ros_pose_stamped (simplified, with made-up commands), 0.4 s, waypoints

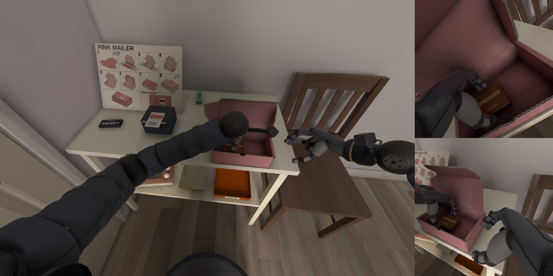R 483 -235 863, 4 63 -78, 99 10 13, 55, tips 15 12 124, 24 82 125, 6 82 125, -10 40 66, -22 39 60. L 541 -50 808, 2 0 -100, -100 6 -2, 63, tips 15 -7 125, 24 -85 126, 6 -86 125, -10 -41 62, -22 -40 56. Base. Head 6 47. Camera 130 8 1272, 68 7 -73, 10 -99 0
right_pose: {position: {x: 0.4834, y: -0.2350, z: 0.8634}, orientation: {x: -0.615, y: -0.715, z: -0.265, w: 0.201}}
right_gripper: {position: 0.0552}
right_thumb: {thumb_x: 0.0151, thumb_y: 0.0118, thumb_z: 0.1243}
right_index: {index_x: 0.0238, index_y: 0.0817, index_z: 0.1252}
right_middle: {middle_x: 0.0064, middle_y: 0.0823, middle_z: 0.1249}
right_ring: {ring_x: -0.0096, ring_y: 0.0402, ring_z: 0.0657}
right_little: {little_x: -0.0217, little_y: 0.0388, little_z: 0.0596}
left_pose: {position: {x: 0.5412, y: -0.0495, z: 0.8077}, orientation: {x: -0.684, y: 0.729, z: -0.007, w: 0.009}}
left_gripper: {position: 0.0633}
left_thumb: {thumb_x: 0.0148, thumb_y: -0.0072, thumb_z: 0.1248}
left_index: {index_x: 0.0236, index_y: -0.0854, index_z: 0.1257}
left_middle: {middle_x: 0.0062, middle_y: -0.0856, middle_z: 0.1255}
left_ring: {ring_x: -0.0103, ring_y: -0.0409, ring_z: 0.0618}
left_little: {little_x: -0.0217, little_y: -0.0396, little_z: 0.0559}
base: {forward: 0.0000, left: 0.0000, turn_left: 0.000}
head: {pan: 0.103, tilt: 0.820}

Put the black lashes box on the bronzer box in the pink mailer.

right_pose: {position: {x: 0.4833, y: -0.2346, z: 0.8634}, orientation: {x: -0.615, y: -0.715, z: -0.265, w: 0.201}}
right_gripper: {position: 0.0551}
right_thumb: {thumb_x: 0.0150, thumb_y: 0.0116, thumb_z: 0.1243}
right_index: {index_x: 0.0237, index_y: 0.0818, index_z: 0.1251}
right_middle: {middle_x: 0.0064, middle_y: 0.0825, middle_z: 0.1248}
right_ring: {ring_x: -0.0097, ring_y: 0.0404, ring_z: 0.0651}
right_little: {little_x: -0.0215, little_y: 0.0387, little_z: 0.0596}
left_pose: {position: {x: 0.5243, y: -0.0053, z: 0.8581}, orientation: {x: -0.636, y: 0.770, z: -0.044, w: 0.037}}
left_gripper: {position: 0.0636}
left_thumb: {thumb_x: 0.0149, thumb_y: -0.0074, thumb_z: 0.1248}
left_index: {index_x: 0.0235, index_y: -0.0855, index_z: 0.1257}
left_middle: {middle_x: 0.0061, middle_y: -0.0849, middle_z: 0.1255}
left_ring: {ring_x: -0.0103, ring_y: -0.0412, ring_z: 0.0647}
left_little: {little_x: -0.0218, little_y: -0.0399, little_z: 0.0581}
head: {pan: 0.102, tilt: 0.820}
